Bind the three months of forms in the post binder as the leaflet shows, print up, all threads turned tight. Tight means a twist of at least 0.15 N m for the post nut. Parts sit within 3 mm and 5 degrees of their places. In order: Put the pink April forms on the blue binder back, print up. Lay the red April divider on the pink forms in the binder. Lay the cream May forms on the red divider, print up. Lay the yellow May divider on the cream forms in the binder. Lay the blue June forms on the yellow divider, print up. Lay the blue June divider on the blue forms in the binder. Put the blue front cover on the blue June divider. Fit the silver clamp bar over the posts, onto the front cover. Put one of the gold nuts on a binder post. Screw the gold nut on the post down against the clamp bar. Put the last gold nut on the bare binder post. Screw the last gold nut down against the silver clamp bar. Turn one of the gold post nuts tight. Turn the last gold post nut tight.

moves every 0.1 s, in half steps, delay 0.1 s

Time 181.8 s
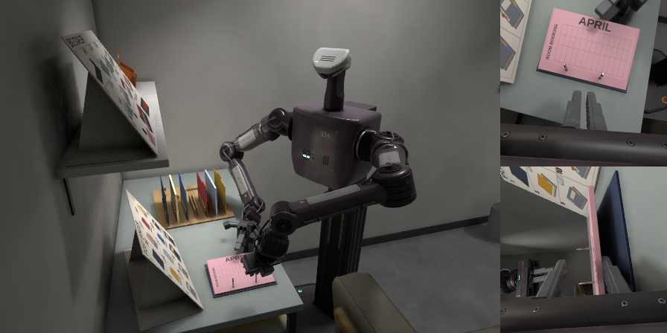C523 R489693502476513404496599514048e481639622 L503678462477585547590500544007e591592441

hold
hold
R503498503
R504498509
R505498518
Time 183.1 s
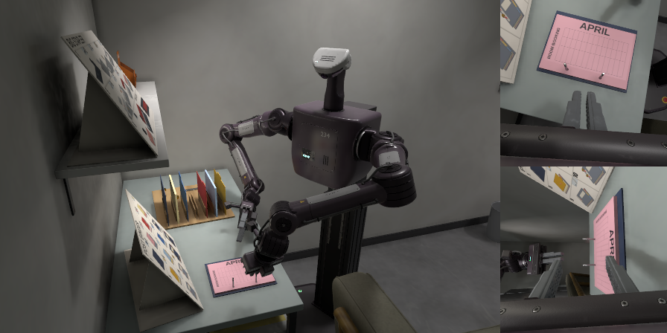C523 R491682524483518403484596521060e480618640 L503678462477585547590500544007e591592441

R491432552517478526500
R489436551516478525500
R483442551516476525500
R481448553516476525500e567406534
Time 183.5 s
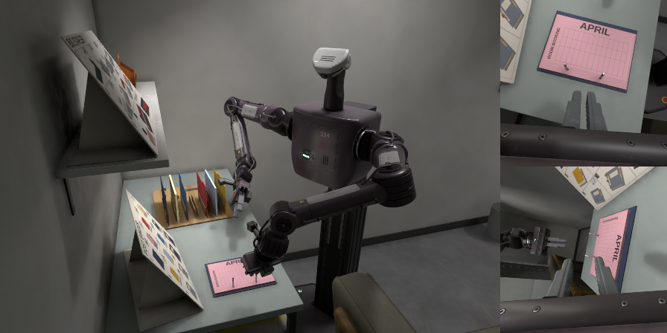C523 R489667535494529404462588529030e487591652 L503678462477585547590500544007e591592441

R478454554514476525500
R476460555511476526500
R473466557511476526500
R469470556511474526500
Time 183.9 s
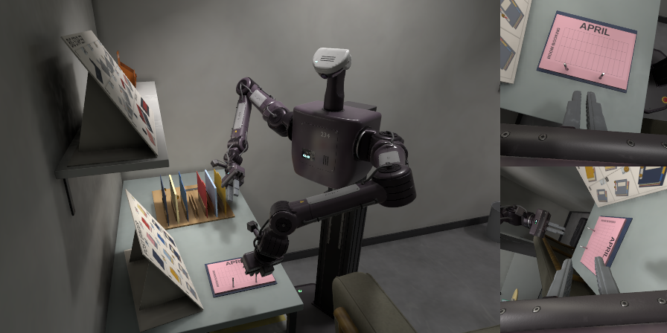C523 R484657547504539408440575529030e502571658 L503678462477585547590500544007e591592441

R467476555509474526500
R465482555509474526500
R465486555509474526500
R465490556509472526500
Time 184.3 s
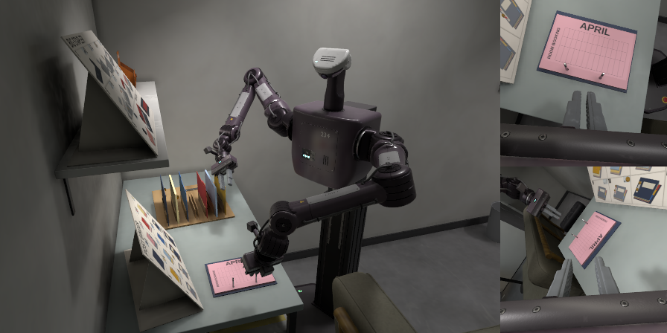C523 R476652560513548413422559521030e510562657 L503678462477585547590500544007e591592441

R465492556509472526500
R464494558512474524500
R464498558514476525500
R462500558514476525500
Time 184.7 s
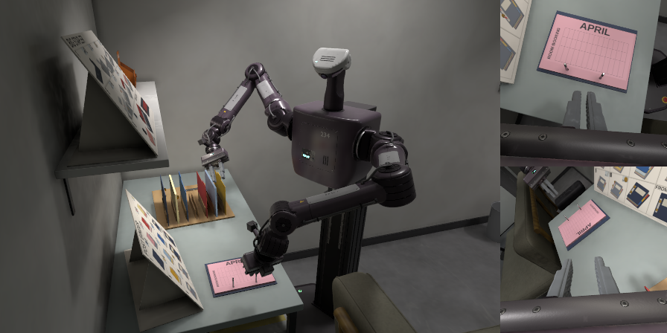C523 R468651573521558421409542507030e510556654 L503678462477585547590500544007e591592441

R462502558514474525500
R462506560516474525500
R462508560516476525500
R462510560516476523500
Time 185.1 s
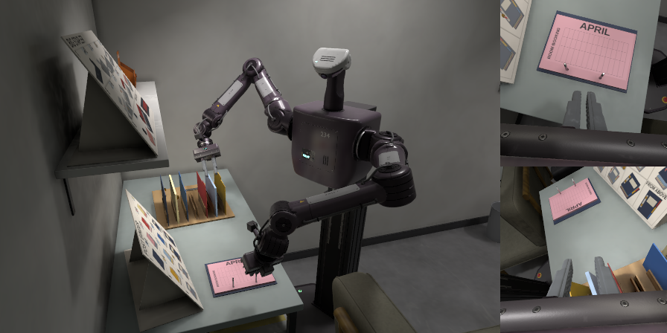C523 R459651586523570432403524492030e507550648 L503678462477585547590500544007e591592441

R460514559516476523500e470478458
R460518559516478525500e468482459
R463534556514478523500
R467548549513480520500
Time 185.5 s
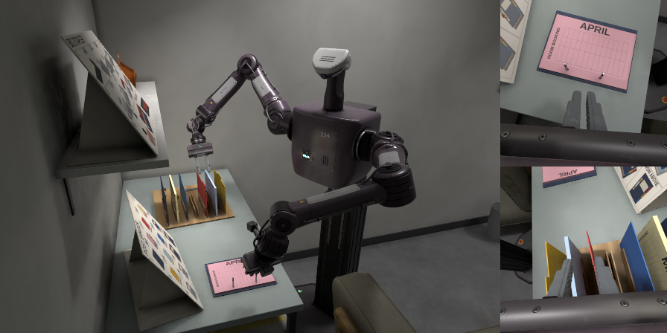C523 R449655599520581445403508476030e502545640 L503678462477585547590500544007e591592441

R483562530509490513500
R497564510
R504550501
R504530499
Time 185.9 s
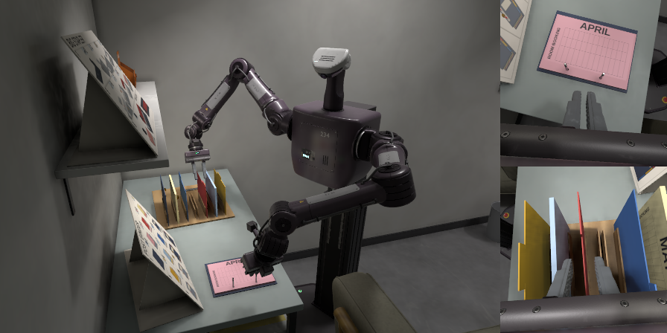C523 R445668606517586452405501468030e493550637 L503678462477585547590500544007e591592441

R504512499
hold
hold
hold
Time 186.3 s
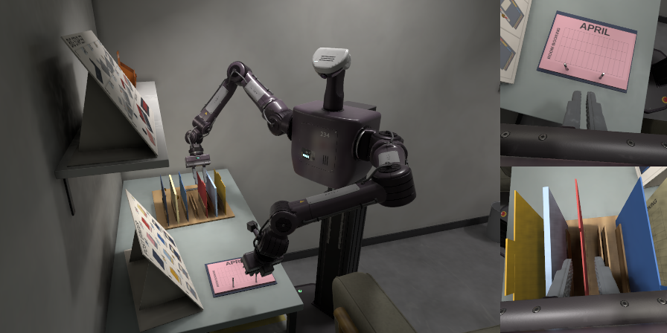C523 R445672606516586453405500468030e491552638 L503678462477585547590500544007e591592441

hold
hold
R504498501500500500470
hold
hold
R502498499
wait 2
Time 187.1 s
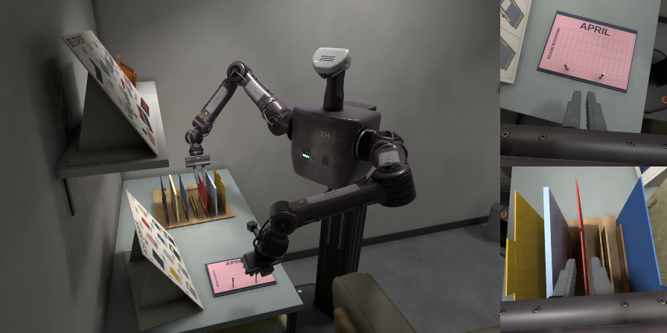C523 R445672606516586453405500468014e491552638 L503678462477585547590500544007e591592441

hold
hold
R504494501498500499500
R504486501496500499500
R502468501490500497500
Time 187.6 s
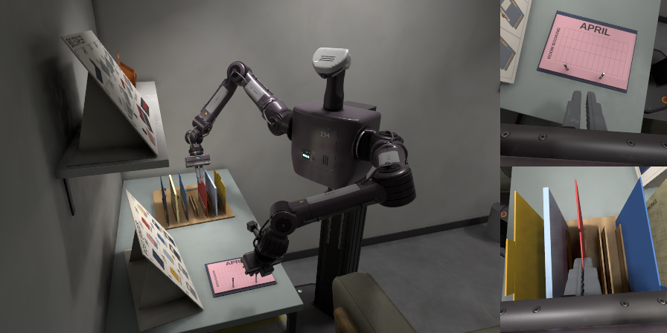C523 R445672606517586452405500468001e491552638 L503678462477585547590500544007e591592441

R502440499483500495500
R503422488478502491500
R504416472475506486500
R502428449476512481500
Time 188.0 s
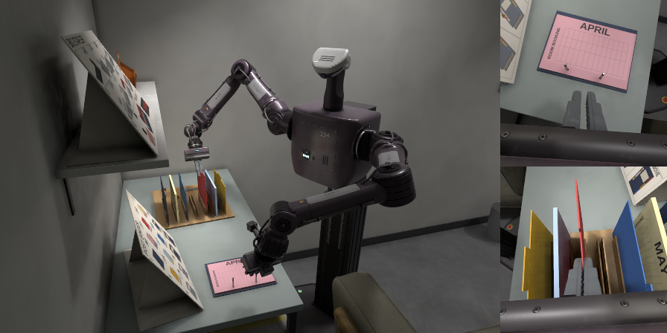C523 R445660605519579442405500469001e497551642 L503678462477585547590500544007e591592441

R498446427479518477500
R495460417484522475500
R493464415486524475500
R495466415486524475500
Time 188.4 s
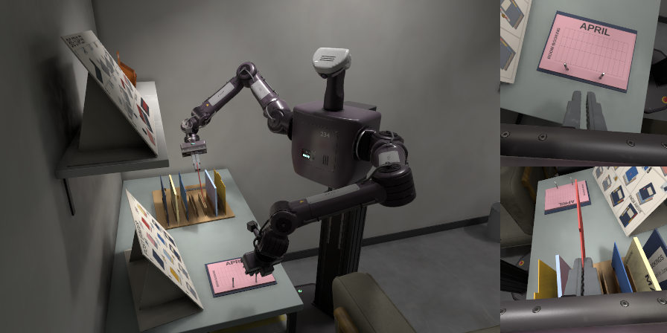C523 R444648590523566428403512480001e501556649 L503678462477585547590500544007e591592441

R501472419486522475500e491542518
R510480422486522475500
R517486421488524476500
R526494424489524474500
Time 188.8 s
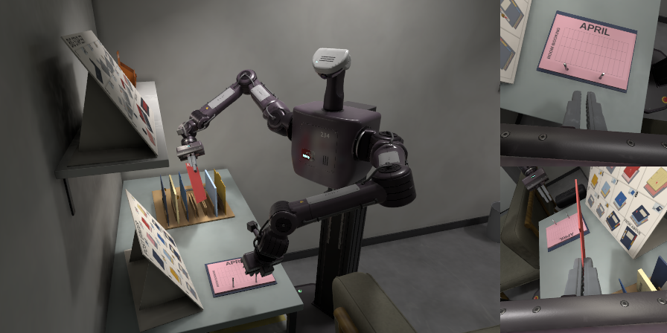C523 R443642572521554418405530495001e500565654 L503678462477585547590500544007e591592441

R533504428489522474500
R539510430489522474500
R547516432489522474500
R552522434489522474500
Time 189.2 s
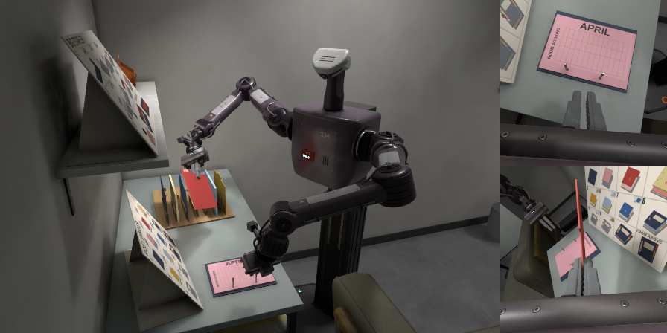C523 R449643556516543411413549508001e499573657 L503678462477585547590500544007e591592441

R556526435489522472500
R560528436489522472500
R563534439491522472500
R565538440491522472500
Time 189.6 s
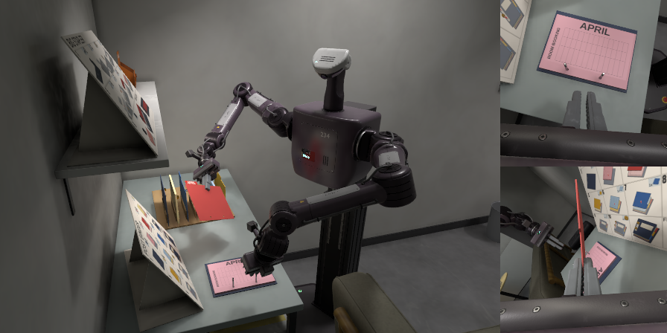C523 R461649541508533406427567517001e496580657 L503678462477585547590500544007e591592441

R567540440491522472500
R567542440489522472500
R565544442489520472500
R560546443491520472500
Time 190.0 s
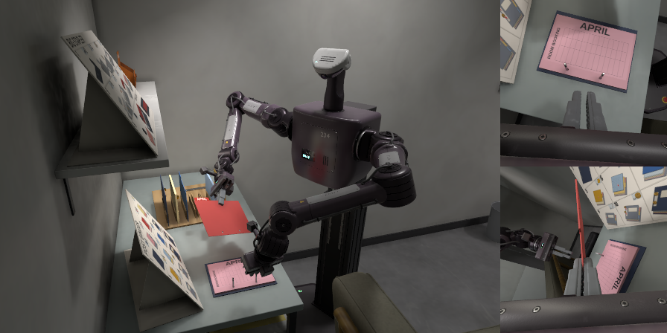C523 R475658527498525403447582522001e487591652 L503678462477585547590500544007e591592441

R556548443491520472500
R550550444489520472500
R541554445489520472500
R530556448489520472500
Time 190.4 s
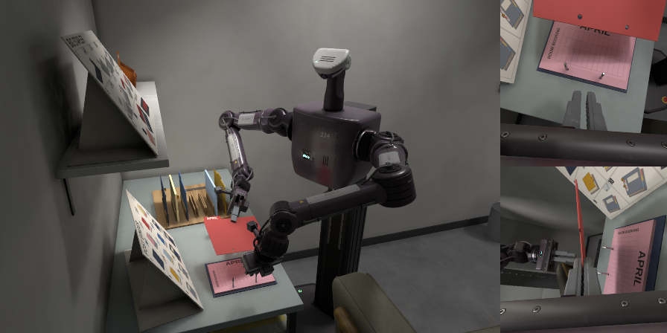C523 R486669514488519403470593522001e479612641 L503678462477585547590500544007e591592441

R516558451489520472500
R505552462492514479500
R498540479496508486500
R496526491498504493500
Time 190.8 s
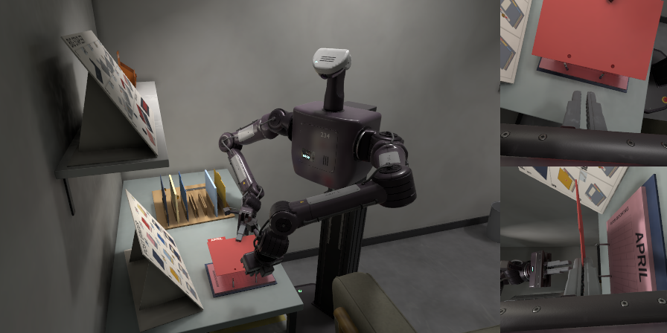C523 R490682504478515404491598518001e480632629 L503678462477585547590500544007e591592441

R501516498499502498500
R502508501
hold
hold
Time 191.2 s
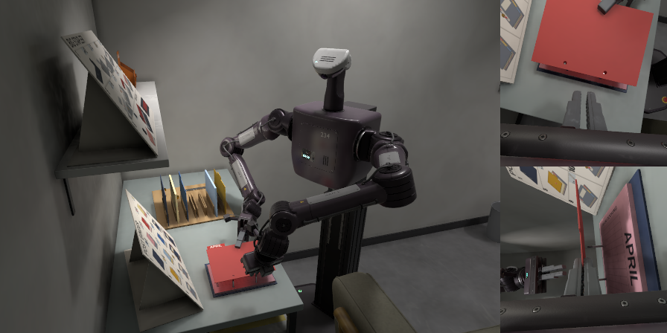C523 R489686503476515404495599517001e481636627 L503678462477585547590500544007e591592441

hold
hold
R501502502
hold
R502502501
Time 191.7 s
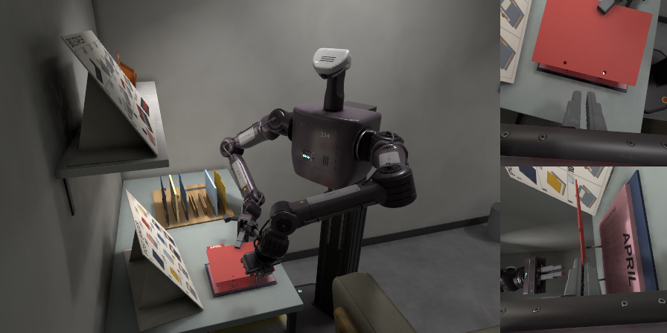C523 R489687503476515404495598517001e481636627 L503678462477585547590500544007e591592441

R502504501
R502506501
R502510501501502502500
R502516501e497504489
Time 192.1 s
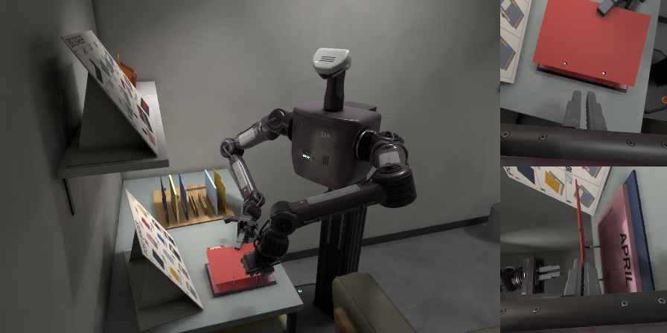C523 R489688503476515404495598517001e481636627 L503678462477585547590500544007e591592441

R502522501506500502500
R500524500508500502500
R502522501506500502500
R502514501504500501500
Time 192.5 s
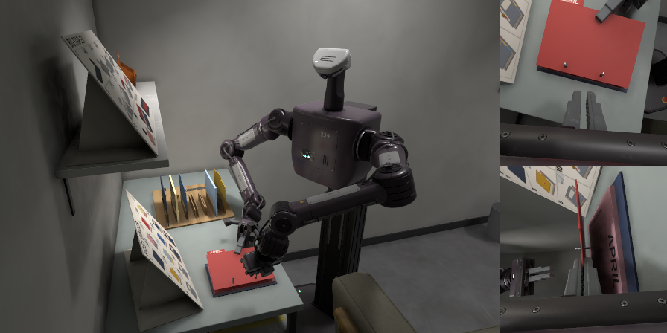C523 R489693502475519405493598521001e481638625 L503678462477585547590500544007e591592441

R502506501
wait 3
R502498501500500500535
hold
hold
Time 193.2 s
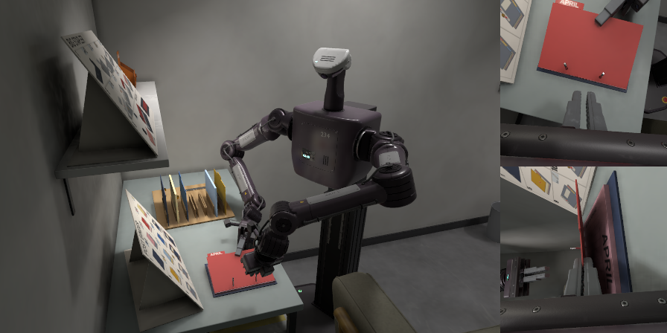C523 R489695502475520405493597522001e481638624 L503678462477585547590500544007e591592441

hold
hold
hold
hold
